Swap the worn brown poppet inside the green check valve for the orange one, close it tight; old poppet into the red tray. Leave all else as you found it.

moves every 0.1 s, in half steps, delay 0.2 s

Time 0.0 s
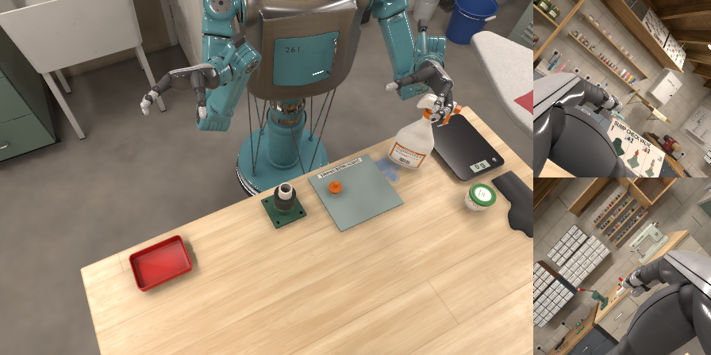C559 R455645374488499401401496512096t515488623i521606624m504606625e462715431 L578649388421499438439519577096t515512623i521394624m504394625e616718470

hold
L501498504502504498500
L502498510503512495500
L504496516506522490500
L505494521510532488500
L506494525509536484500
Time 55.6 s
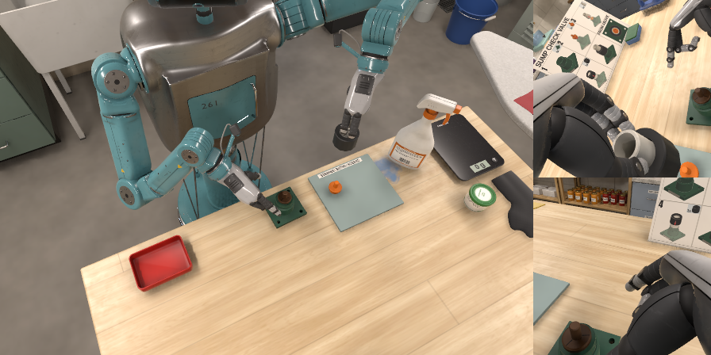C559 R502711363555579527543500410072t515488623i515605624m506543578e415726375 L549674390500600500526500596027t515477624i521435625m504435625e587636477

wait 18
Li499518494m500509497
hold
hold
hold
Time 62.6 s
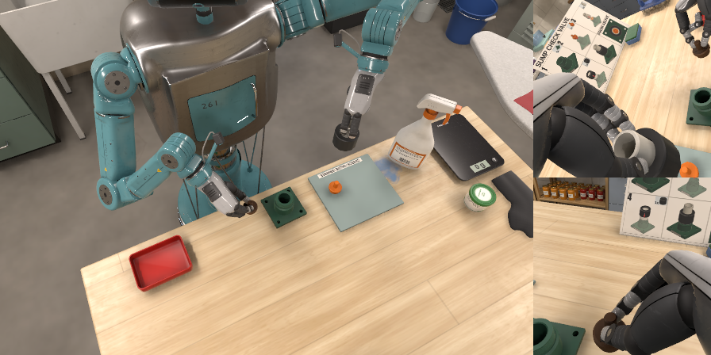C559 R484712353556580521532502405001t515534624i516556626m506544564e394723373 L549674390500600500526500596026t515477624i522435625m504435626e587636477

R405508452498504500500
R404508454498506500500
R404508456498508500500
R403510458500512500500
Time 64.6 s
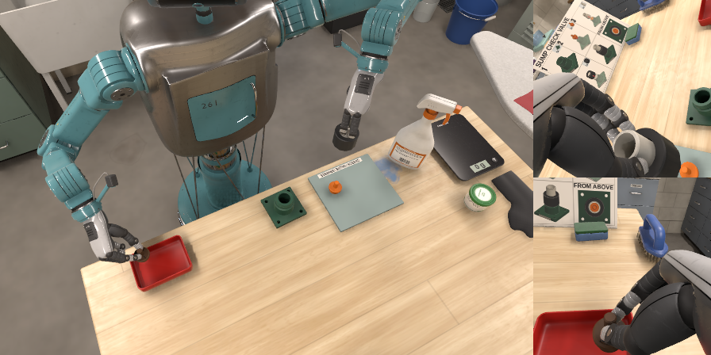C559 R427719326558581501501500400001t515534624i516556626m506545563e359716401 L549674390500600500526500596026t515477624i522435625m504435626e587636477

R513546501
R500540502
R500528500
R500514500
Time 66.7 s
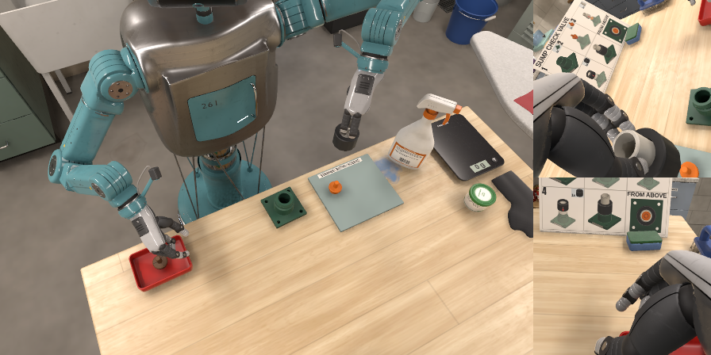C559 R458715333560579512518502402022t515521625i515573625m506543571e372719382 L549674390501600500526499596026t515477624i522435625m504435626e587636477

R600490535502484498500m500500502
R601490537502484498500m500500502
R599490539500486498500
R597490542500488498500
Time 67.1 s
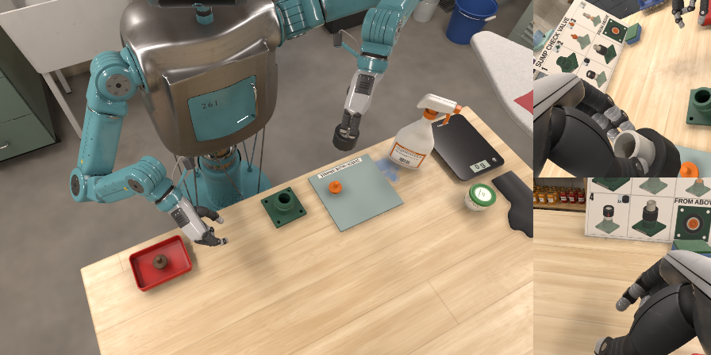C559 R480713341560578520529502404022t515521625i515573625m506543573e389722373 L549674390501600500526499596026t515477624i522435625m504435626e587636477

R597490542500488498500
R597490542500488498500
R598490544499486496500 Lt501474492i499519493
R598492544499486496500
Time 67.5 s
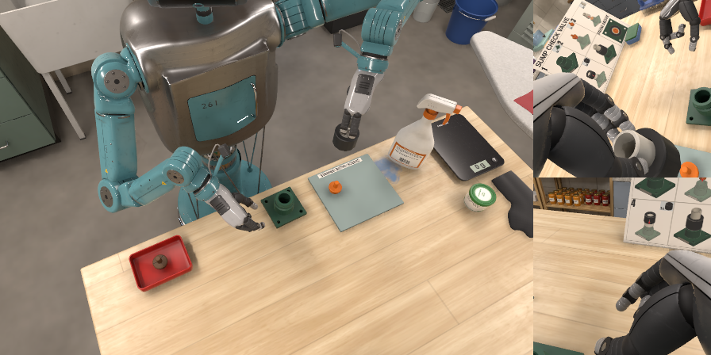C559 R501711351558577525538501408022t515521625i515573625m506543574e409723369 L549674390501600500526499596026t515477624i522435625m504435626e587636477

R596498546500486498500e566478483
R595504548500484498500e547462463
R589518548500482498500e535460463
R580530548501480496500e536478488
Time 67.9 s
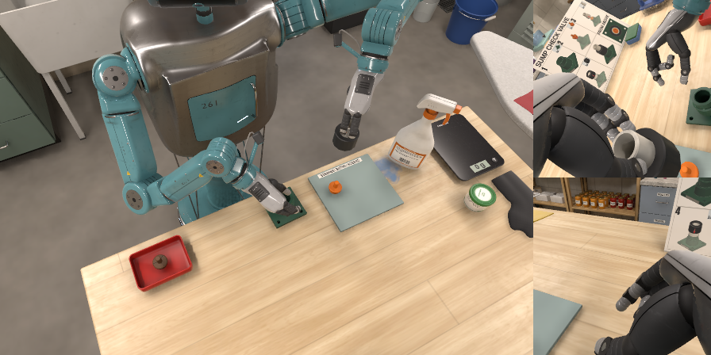C559 R522710361556577531548500412022t515521625i515573625m506543574e424718366 L549674390501600500526500596026t514477624i522436625m504435626e587636477

R567536542501480496500
R553536537502482498500
R539532528502486498500
R525526521502488498500 Lt504474492m501510496
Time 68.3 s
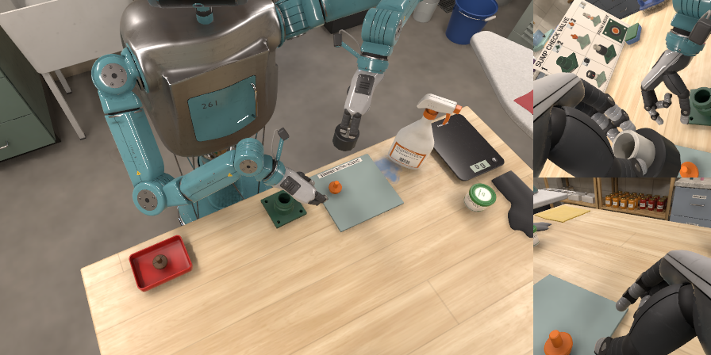C559 R537717371552576539560500420022t515521625i515573625m506543574e432716366 L549674390501600500526499596026t513477624i522436625m504435626e587636477

R513516511
hold
hold
hold
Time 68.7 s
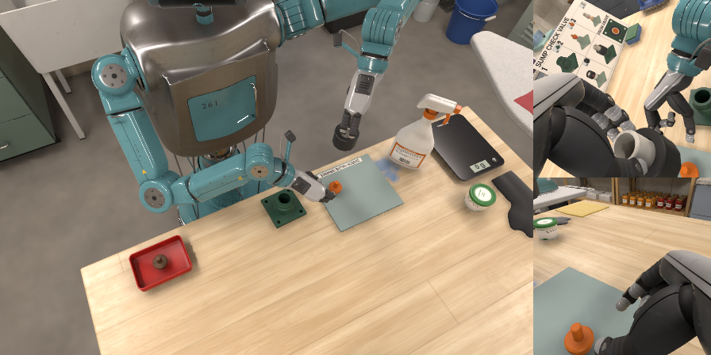C559 R540721374550575543565500424022t515521625i515573625m506543574e434717367 L549674390500600500526500596026t514477624i522436625m504435626e587636477

R510506510t500503500i500497500
R523514519t501508499i501493499m500500499
R531524528t500503500i500497500m500501500
R533530527t500499500i500499500
R527528521i500502500
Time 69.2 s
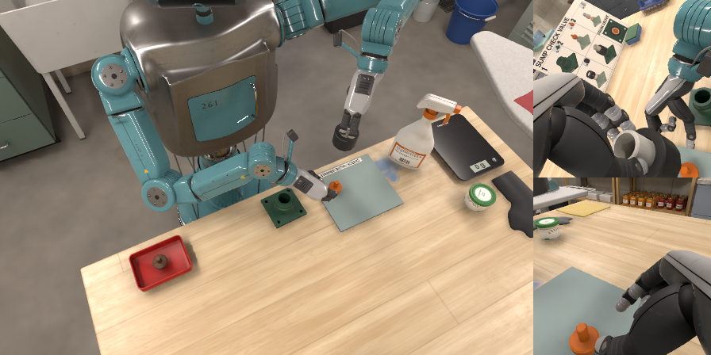C559 R544723377551575542565500424016t515525624i515569625m506543574e437717370 L549674390500600500526500596026t514477624i522436625m504435626e587636477

R518526515t500498500m500500501
R510522510i500501500
R508516508 Lt504474492m501510497
hold
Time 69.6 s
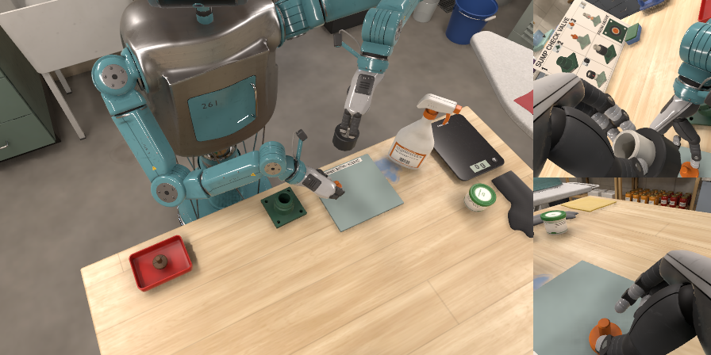C559 R549729381550575543565500424019t515523624i516570625m506544574e440719374 L549674390500600500526500596026t514477624i522436625m504435626e587636477

hold
hold
hold
Rt500505500i500495500
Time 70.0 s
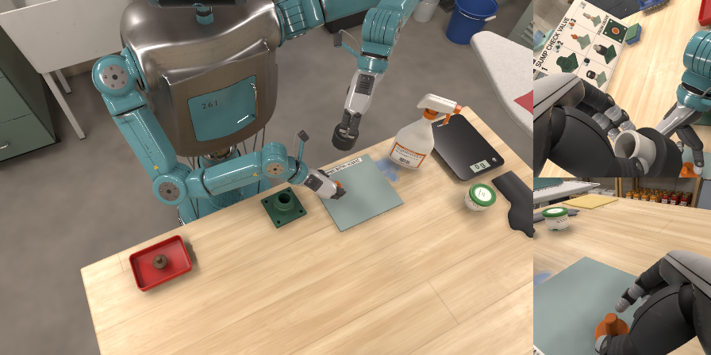C559 R550730382551575542565500424019t515523624i515571625m506544574e440719375 L549674390500600500526500596026t515477624i522436625m505435626e587636477

hold
Rt500505500
Rt500504500i500495500
Rt500504500i500495500
Rt500504500i500495500
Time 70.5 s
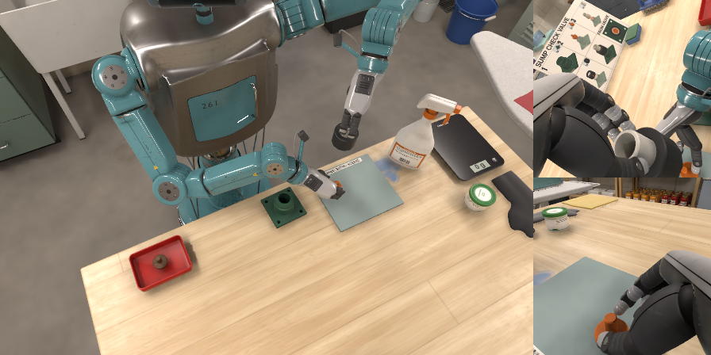C559 R549730382551575542565500424012t515528624i516566625m506544574e440719375 L549674390500600500526500596026t515477624i522436625m505435626e587636477

Rt499504500i500495500
Rt499504500i500495500
Rt500504500i501495500
Rt500505500
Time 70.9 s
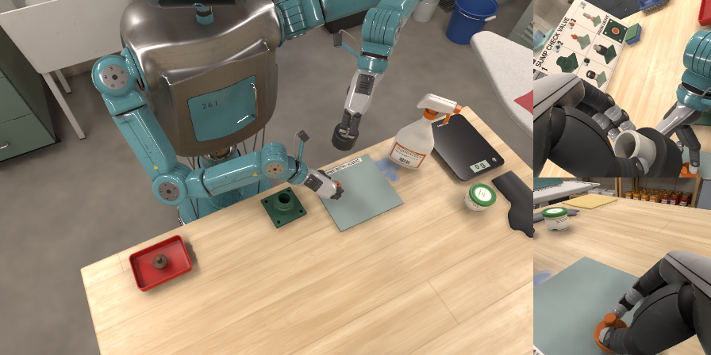C559 R549730382551575542565500424004t515533624i516560626m506544574e440719375 L549674390500600500526500596026t515477624i522436625m505435626e587636477

Rt501504498i501495498m500500499
Rt501509497i501491496m500500497
Rt501513495i502486494
Ri502488496m500500497
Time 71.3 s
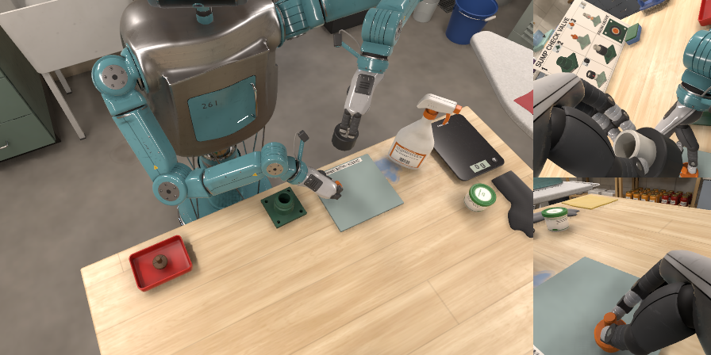C559 R549730382551575542565500424002t515534625i516558626m506544574e440719375 L549674390500600500526500596026t515477624i522436625m505435626e587636477

Rm500500497
R500488500m500500497 Lt504474492m500510496
R500468500m500500497e508486488
R488448494500504500500e504484481
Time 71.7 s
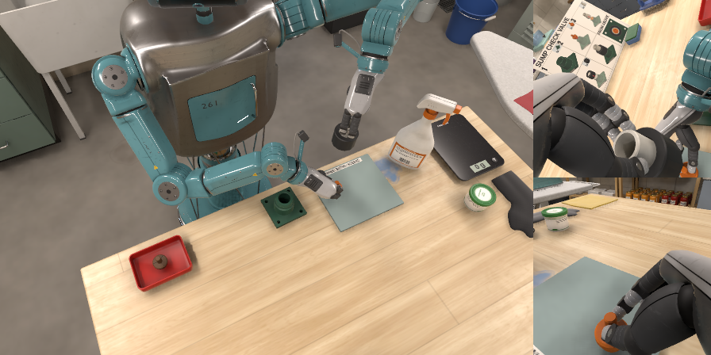C559 R549730382551575542565500424000t515535624i516557625m506544570e440719375 L549674390500600500526500596026t515477624i522436625m505435626e587636477

R466436487500508500500t502512496m500500497
R439438477500514500500
R417454469500518500500
R404464464500516502500m500500497
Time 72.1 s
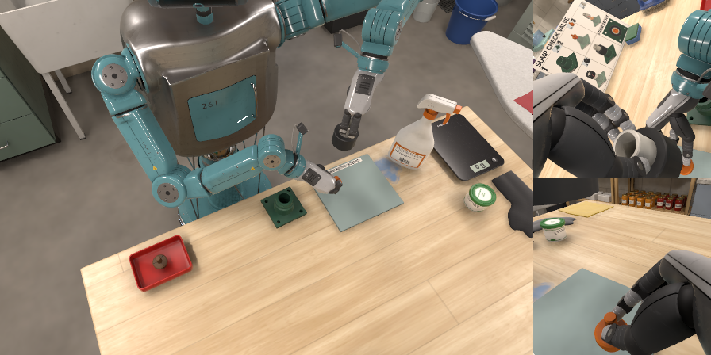C559 R545718380553575540561499421000t515535624i516557625m507544567e438717370 L549674390500600500526500596026t517477624i522436625m504436626e587636477

R404460466501510504500e435488459
R406460466501506504500e432478454
R404470464500504502500m500501498e425486466
R408488465500504502500e418496483
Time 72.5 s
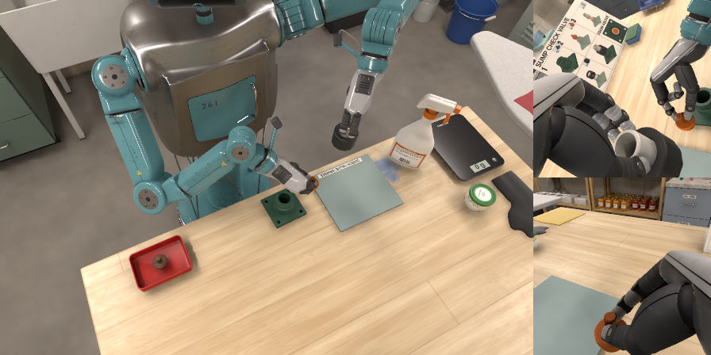C559 R525709372556576535553500415000t515535624i516557625m507544564e424716363 L549674390500600500526500596026t517477624i522436625m504436626e587636477

R421506467500506500500e415502496
R436514471
R452514480502504500500
R470510486
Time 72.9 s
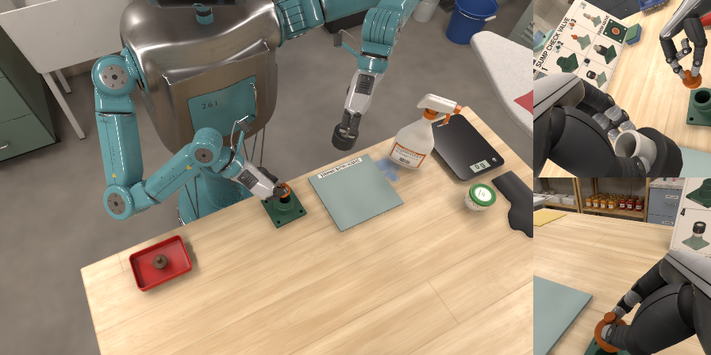C559 R507708365557576532549500413001t515535624i516557625m507545563e407716361 L549674390500600500526500596026t517477624i522436625m504436626e587636477

hold
Lt501474492
R500500500
hold
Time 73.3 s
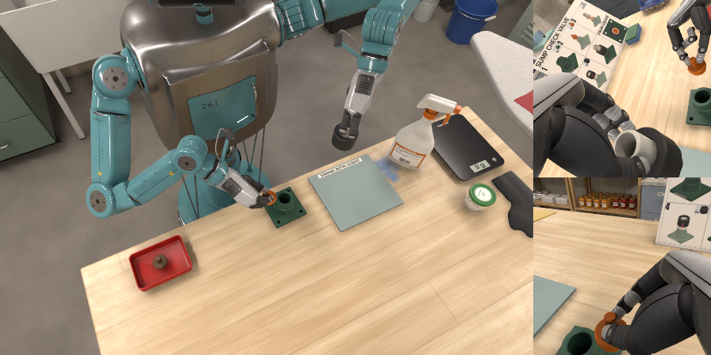C559 R502709362558575532548501412001t515535624i516557625m507545563e402716362 L549674390500600500526500596026t517477624i522436625m504436626e587636477

R510502506
R528506516500500498500
R545512525
R551518527
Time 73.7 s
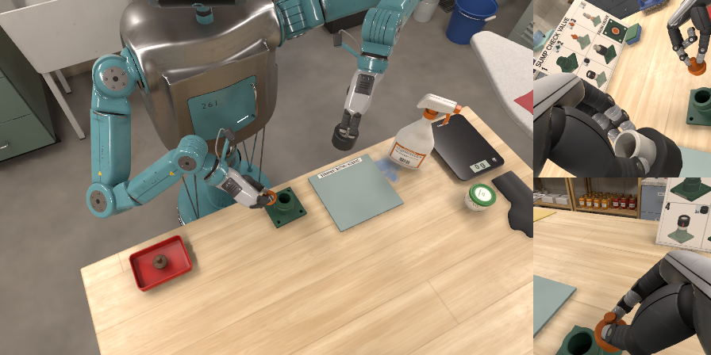C559 R503710363558575532548500412001t515535624i516557625m507545563e405717363 L549674390501600500526500596026t516477624i522436625m504436626e587636477

R540526522
R519532510
R503530503
R498524500
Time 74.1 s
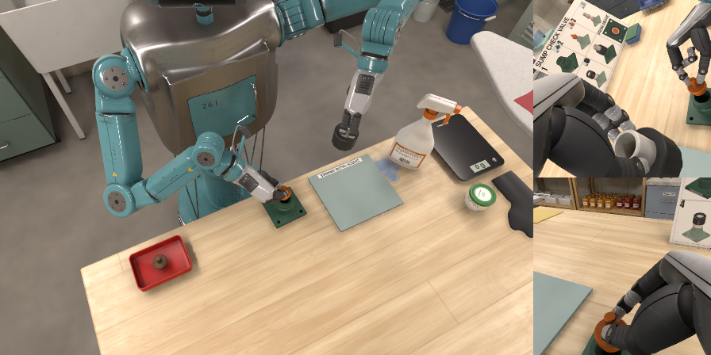C559 R512715368558575532548500412001t515535624i516557625m507545563e411720366 L549674390500600500526500596026t516477624i522436625m504436626e587636477

R500520500
R500518500
R500512500
hold
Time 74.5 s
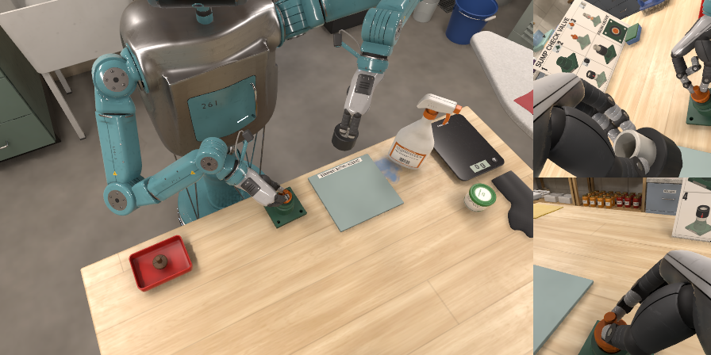C559 R512720368558575532548500412001t515535624i516557625m507545563e409722368 L549674390500600500526500596026t516477624i522436625m504436626e587636477

R500502500
hold
hold
Rt501506498i500494498
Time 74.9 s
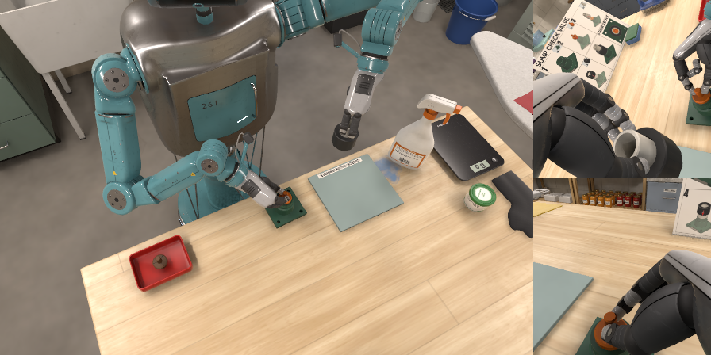C559 R512721368558575532548500412001t515535624i516557625m507545563e409722369 L549674390500600500526500596026t516477624i522436625m504436626e587636477

R500500500500498500500t499500500i500499500
Rt500499500i500501500
R498496498500498500500t500499500i500502500 L498502498
R488486494500498500500t500498500i500502500 L486510491500506500500
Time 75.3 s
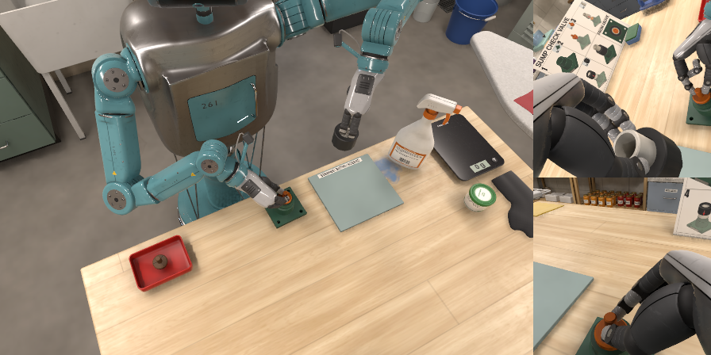C559 R512721368558575532549500413003t515534624i516558626m507545563e409722369 L549674390500600500526500596026t516477624i522436625m504436626e587636477

R478472486t500497500i500503500 L472518484500514500500
R465456479t500491500i499509500m500499504 L455528475500522500500
R453448472t500486500i499514500e466466467 L446536469498528500500
R438454463500496500500t500484500i499517500m500499508 L441540466498530502500
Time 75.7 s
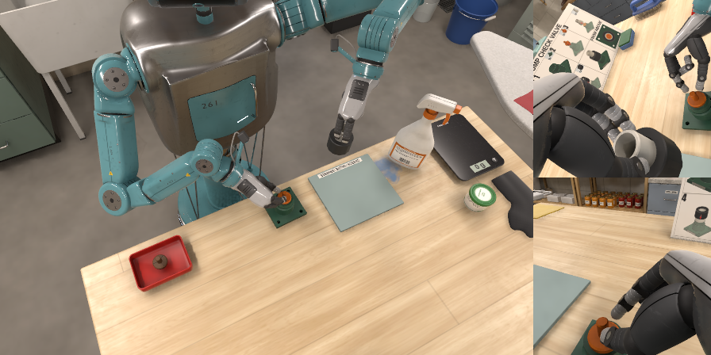C559 R508715365558575533549500413008t515530624i516562626m507545563e406719365 L543678386501600500535499594026t516477624i522436625m504436626e587635471

R428464455500494500500m500500505 L439542466500532502500
R424482452500492500500m500500506 L439542466500532500500
R427496451500492500500m500500504 L439540466500532500500e484500430
R435500457500492500500 L439540466498530500500
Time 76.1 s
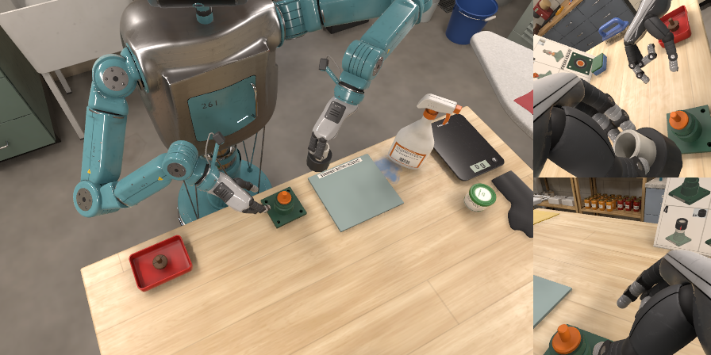C559 R493708356557575535553500415031t515515624i515579626m507544571e390711361 L530687379500600500556500583026t516477624i522436625m504436626e586636457

R445500463500492500500 L442540468498528500500
R459500470m500500501 L450534470500526500500
R470502478500498500500 L457528475500522502500
R483502489 L469522482500516502500
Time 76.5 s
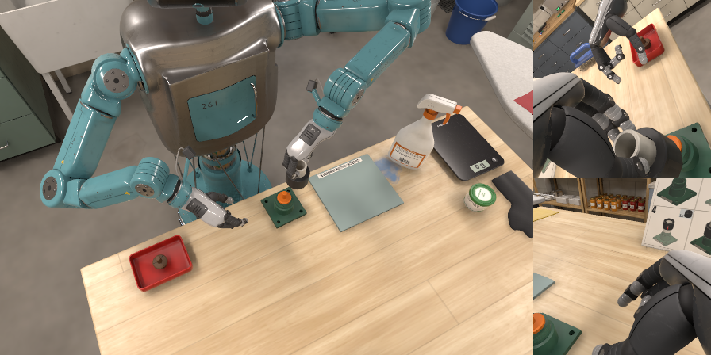C559 R481707348555575537557499418032t515514624i515579626m507544574e376705362 L518695372500600500573500569026t516477624i522436625m504436626e582638442

L479514488498512500500
L488508494
hold
hold
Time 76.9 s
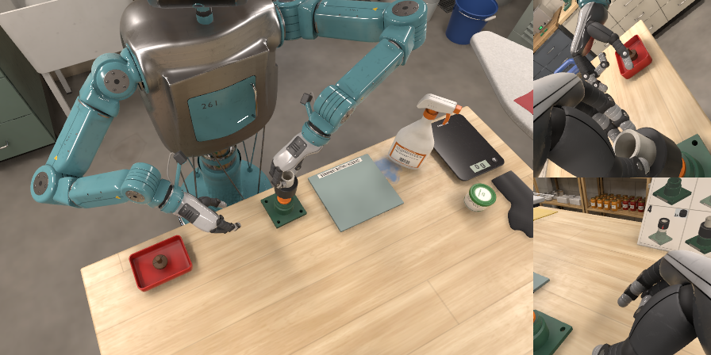C559 R479708347555575538557499418032t515514624i515579626m507544574e373704363 L513699369500600500579500562026t516477624i522436625m504436626e580641436

hold
L502514502t500479494i497516494m501509496e500500500
L503530503498500498500t500482496i497513496m501507497e500504498
R500500500 L500538502t500485496i498511496e499508494
L500538500t500486497i500509497m500505498
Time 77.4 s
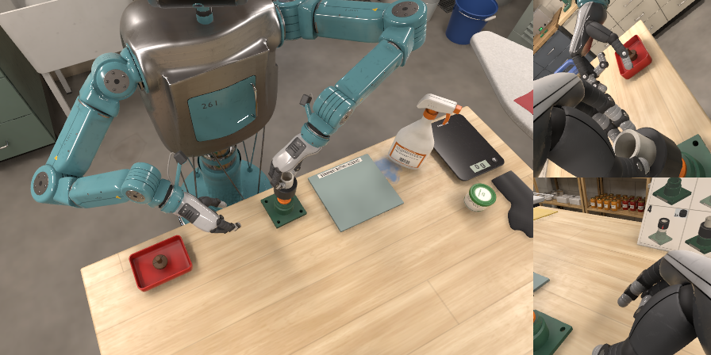C559 R479708347555575537557499418032t515514624i515579626m507544574e373703363 L513701369500600499579500562027t516478624i521436625m505436626e580641436

L500530500t500487498i500508498
L500522502t500487498i500507498m500504498
L500518500t500488498
L500518500
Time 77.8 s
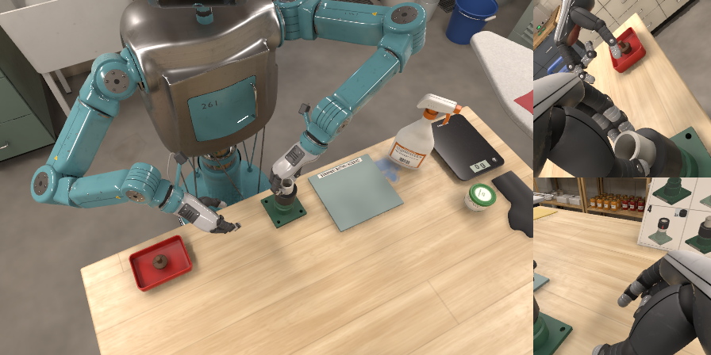C559 R479708347555575538557499418032t515514624i515579626m507544574e373703363 L513709369500600499579500562028t515479625i521436625m504436626e580644435

L500516500t500489498i499507498m500504499
L500514500t500488498
Lt500489498i499506499
hold
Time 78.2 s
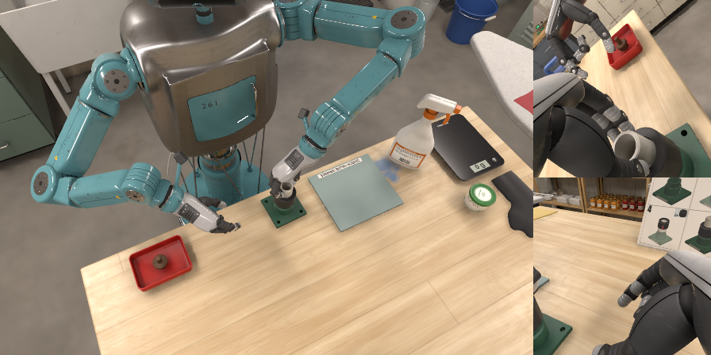C559 R479708347555575537557499418032t515514624i515579626m507544574e373703363 L513712369500600498579501562028t515479625i521435625m504435626e580645434

L502500500t501490498
Li500507498
Lt501491498i500506498
L500500500t500493499i500505499
Lt500494499i500504499m500504499
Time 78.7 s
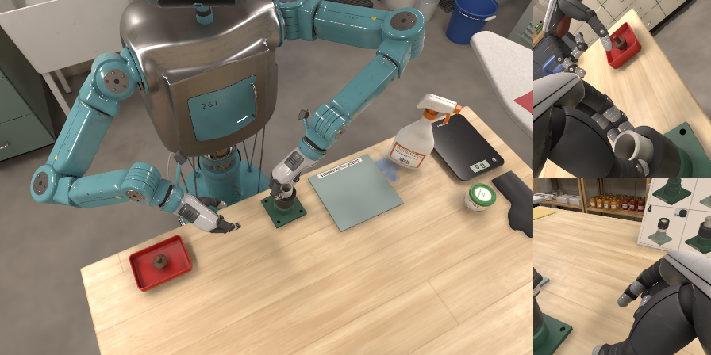C559 R479708347555575537557499418032t515514624i515579626m507544574e373703363 L513713369500600498579501562028t515478625i521435626m504435626e580646434

Lt500495499m500503499
Lt500496499i500503499
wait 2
Lt500496500
Li500502500
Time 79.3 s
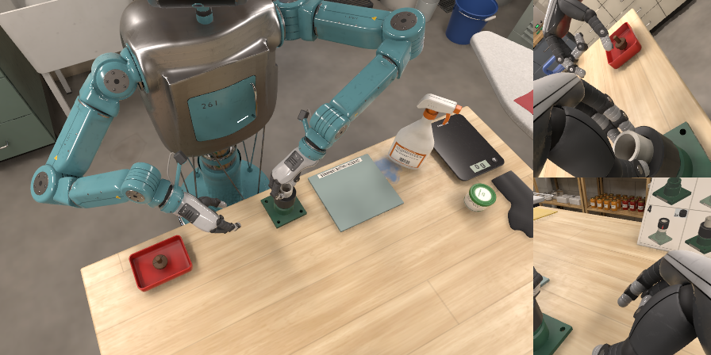C559 R479708347555575537557499418032t515514624i515579626m507544574e373703363 L513713369500600498579501562029t515479624i521435625m504435626e580645434

hold
hold
L498500500m500502499
hold
hold
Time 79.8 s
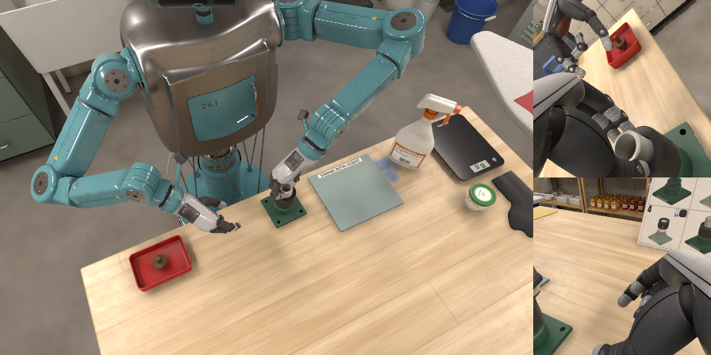C559 R479708347555575537557499418032t515514624i515579626m507544574e373703363 L513713369500600498579501562029t515479625i521435626m504435626e580645434

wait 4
Lt500498500i500501500m500501500
Lt499500500i500501500m500501500
L500502500500498500500t500501500i500499500m500499500
Lt500502500i500498500m500498500
L500500500t500502500i500497500m500497500
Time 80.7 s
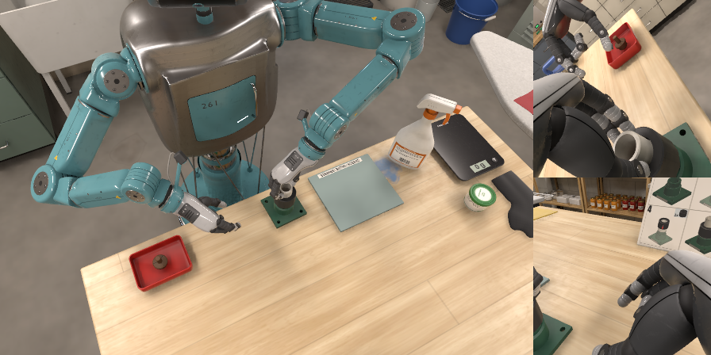C559 R479708347555575537557499418032t515514624i515579626m507544574e373703363 L513713369500600498579501562030t514480625i521434626m504435626e580645434

Lt500503500i500497500m500497500
Lt500506499i500490499m500490499
Lt501503499
Lt501500500i500494500
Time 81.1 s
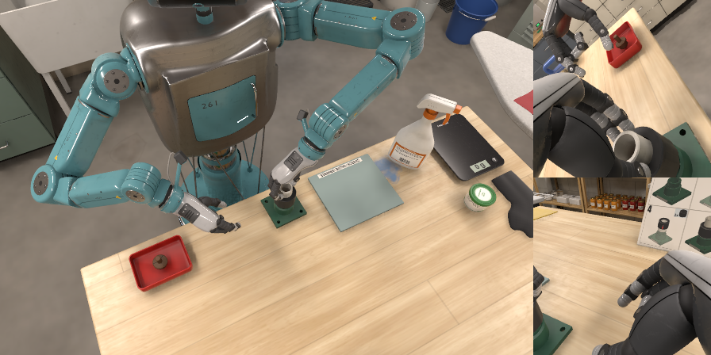C559 R479708347555575537557499418032t515514624i515579626m507544574e373703363 L513713369501600499578500562036t514482625i521431626m504432626e580645434

Lt501494500i500505500m501505500
Lt500488500i500512500m501512500
Lt500486500i500513500
Lt500488500m500510500
